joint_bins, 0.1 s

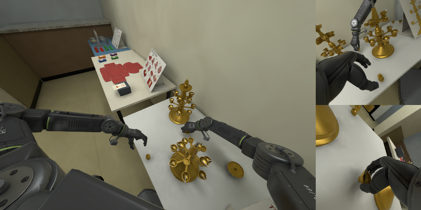R joints 62 19 -99 53 122 -35 -93, 570 -49 762, 26 2 -97, -11 99 0, 30, tips 13 17 104, 20 59 105, 5 59 105, -8 34 51, -18 33 46. L joints 78 79 -117 126 94 -24 -13, 323 199 883, -26 -22 -94, -64 77 0, 50, tips 13 -8 105, 20 -70 105, 5 -71 105, -8 -34 55, -18 -33 50. Torso joints 770. Base. Camera 130 27 1442, 66 22 -72, 32 -95 0

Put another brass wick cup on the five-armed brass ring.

128 128 128 128 128 128 128 49 128 128 128 128 128 128 128 128 128 128 128 128 128 128 128 128 128 128 128 128 128 128 158 128 128 128 128 128 128 128 128 128 128 128 128 128 128 128 128 128 128 128
